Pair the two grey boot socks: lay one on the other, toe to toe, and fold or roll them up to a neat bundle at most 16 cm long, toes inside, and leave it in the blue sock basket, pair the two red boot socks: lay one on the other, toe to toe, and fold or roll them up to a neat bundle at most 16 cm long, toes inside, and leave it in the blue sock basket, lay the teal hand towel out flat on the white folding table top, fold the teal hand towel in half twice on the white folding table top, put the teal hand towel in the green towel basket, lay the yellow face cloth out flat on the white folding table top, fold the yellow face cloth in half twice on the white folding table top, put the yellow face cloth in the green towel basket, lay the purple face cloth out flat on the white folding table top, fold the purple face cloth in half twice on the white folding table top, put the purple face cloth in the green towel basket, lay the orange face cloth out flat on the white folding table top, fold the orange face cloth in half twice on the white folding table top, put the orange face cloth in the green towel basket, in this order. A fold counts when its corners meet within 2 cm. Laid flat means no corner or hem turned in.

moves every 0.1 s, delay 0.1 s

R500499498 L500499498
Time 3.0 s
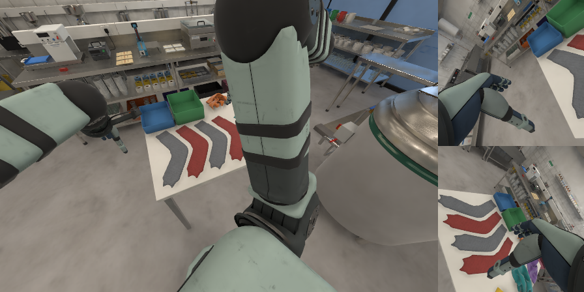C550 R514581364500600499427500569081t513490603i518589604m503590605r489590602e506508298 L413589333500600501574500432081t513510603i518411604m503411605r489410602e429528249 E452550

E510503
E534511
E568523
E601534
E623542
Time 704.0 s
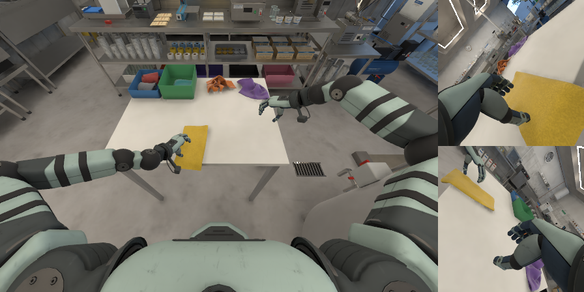C556 R549614366485599509417483553050t513508604i518570605m503571605r489571602e603562288 L455641344515593532461536415060t513497605i518424605m503425605r489424602e379575280 E500556

L495501475512503494500
L493503470513501493500
L493504468513500493500
L493506469513499493500
L494508473513499494500
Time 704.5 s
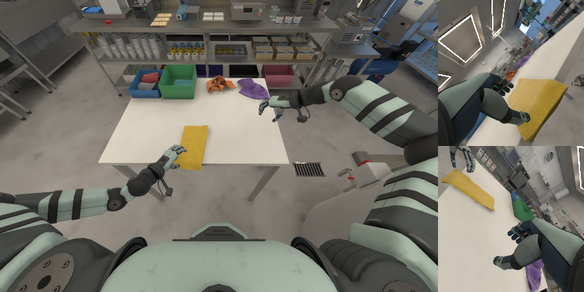C556 R549614367485599509417483553050t513508604i518570605m503571605r489571602e603562288 L452642331526582551463557427060t513497605i518424605m503425605r489424602e373585267 E500556

L495512481512499495500
L498516490510498495500
L500524496508497496500e513530510
L501529500506497497500
L502523505504496498500
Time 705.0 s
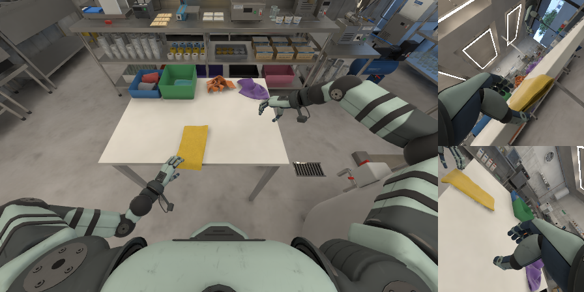C556 R549614367485599509417483553050t513508604i518570605m503571605r489571602e603562288 L450651324530570565470572437060t513497605i518424605m503425605r489424602e376598267 E500556

L504514509502496499500e513520507
L505507515501496500500e509514504
L506503519500496500500
L505501517
L504500511500499500500
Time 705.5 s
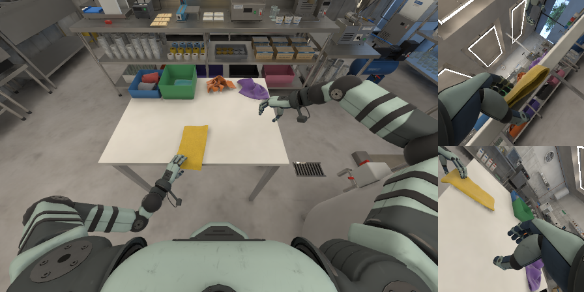C556 R549614367485599509417483553050t513508604i518570605m503571605r489571602e603562288 L453657332526567569476574437060t513497605i518424605m503425605r489424602e383608271 E500556

L502499505500499500500
hold
hold
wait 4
L501500500
hold
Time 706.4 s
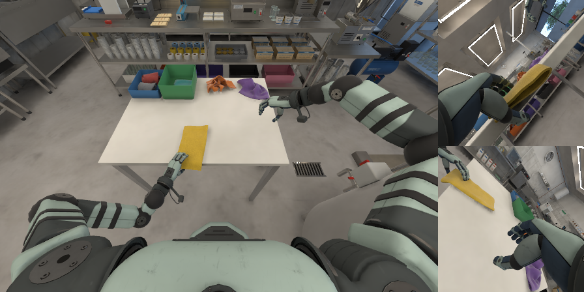C556 R549614367485599509417483553050t513508604i518570605m503571605r489571602e603562288 L453657334526567569476574437060t513497605i518424605m503425605r489424602e384608273 E500556

hold
L500499500
hold
L500499499t500498500i500503500m500503500r500502500
L500498498t500496500i500505500m500505500r500504500
L499496497i500505500m500505500r500504500
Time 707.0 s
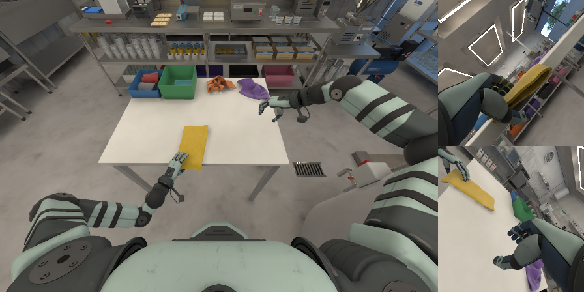C556 R549614367485599509417483553050t513508604i518570605m503571605r489571602e603562288 L454657334526567569476574437059t513497605i518425605m503425605r489424602e384608273 E500556

L499495497t500496500i500505500m500505500r500505500
L499496497t500496500i500505500m500505500r500505500
L499496498501500500500t500496500i500505500m500505500r500505500
L499496498t500496500i500505500m500505500r500505500
L499496498t500496500i500505500m500505500r500505500
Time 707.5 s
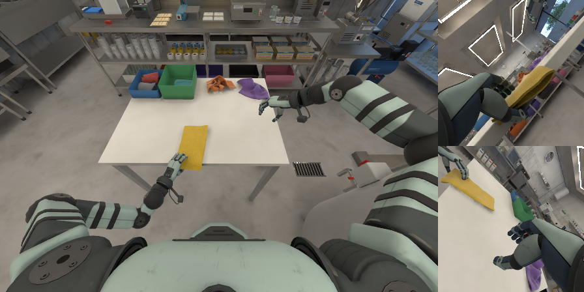C556 R549614367485599509417483553050t513508604i518570605m503571605r489571602e603562288 L453655333526567570476574437045t513491605i518433605m504433605r489431602e383608272 E500556

L499496497t500496500i500505500m500505500r500505500
L499496497t500496500i500505500m500505500r500505500
L499496497t500496500i500505500m500505500r500506500
L500497497t500495500i500505500m500505500r500506500
L500497497t500495500i500505500m500505500r500506500
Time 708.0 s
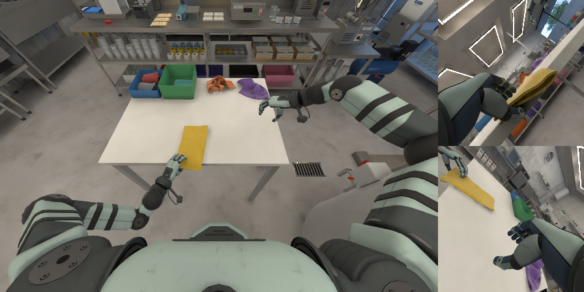C556 R549614367485599509417483553050t513508604i518570605m503571605r489571602e603562288 L453653332526567570476574437032t513485605i518440605m504441605r489439602e382607272 E500556

L499497497t500495500i500505500m500505500r500506500
Lt500495500i500505500m500505500r500506500
L499498498t499494500i500505500m500505500r500506500
L499499497t499494500i500505500m500505500r500506500
L499499497t500494500i500505500m500505500r500506500
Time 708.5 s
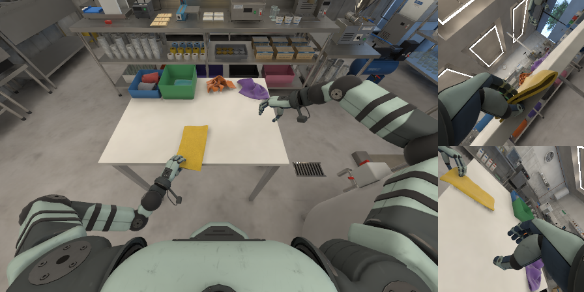C556 R549614367485599509417483553050t513508604i518570605m503571605r489571602e603562288 L452652332526567570476574437018t513478605i518448605m504448605r489448602e382606271 E500556

Lt500494500i500505500m500505500r500506500
L500499498t500494500i500506500m500505500r500506500
L499499497t500494500i500506500m500506500r500506499
L499499497t500493499i500507499m500506499r500506499
Lt500492499i500508498m500507499r500505499
